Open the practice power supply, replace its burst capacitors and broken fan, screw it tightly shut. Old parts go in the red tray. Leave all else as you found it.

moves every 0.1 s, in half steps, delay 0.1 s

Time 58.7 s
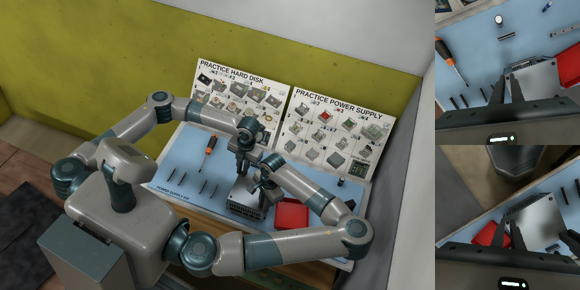C551 R558850456500600500472500596015e606772388 L539850496500600500571500429014e459789526

R496498499500658500500 L498498500500656500500
R496498499500658500500e500498502 L498498500500656500500
R496498499500658500500 L498498500500658500500
R498498500500656500500 L498498500500658500500e500490500
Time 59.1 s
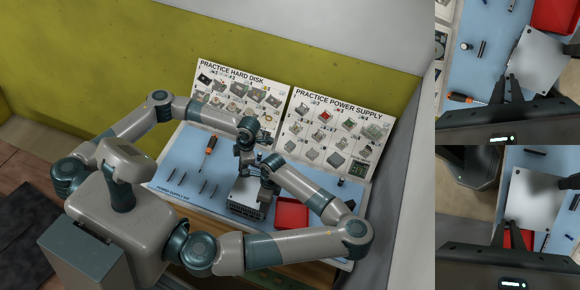C551 R558850456500600500554500584015e606772388 L539850497500600500494500400015e460788526

R498498500500656500500 L496498499500658500500
R498498500500658500500e500498502 L496498499500658500500
R498498500500658500500 L496498499500658500500
R496498499500658500500 L498498500500658498500
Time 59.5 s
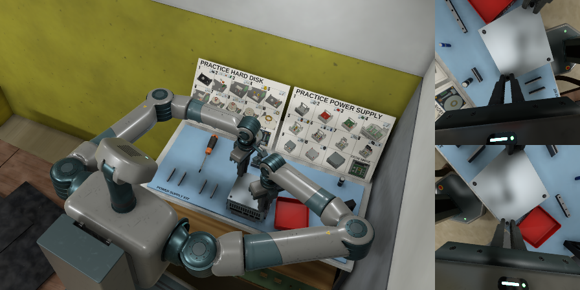C551 R558850456500600500599500516015e606771388 L539850497500600500421500438014e460786526

R496498499500658500500e499498504 L498500500500658498500
R496498497500658500500 L498500500500658500500
R498498500500658500500 L496498499500656500500e502496498
R498500498500656500500 L498498500500656500500
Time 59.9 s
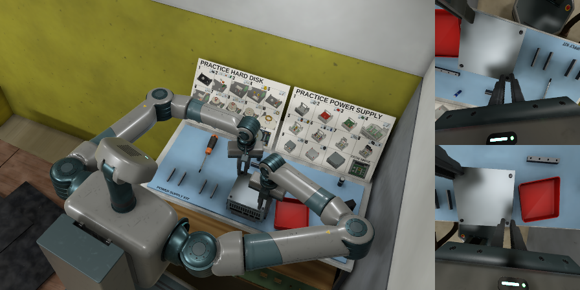C551 R557850456500600500577500436015e606771388 L539850497500600500402500518015e460786526

R498500500500656500500e499500504 L498500498500658500500
R498498500500652500500 L498500498500652500500
R498498500500632500500 L496500497500632500500
R498498500500598500500 L496500499500598500500e500496500
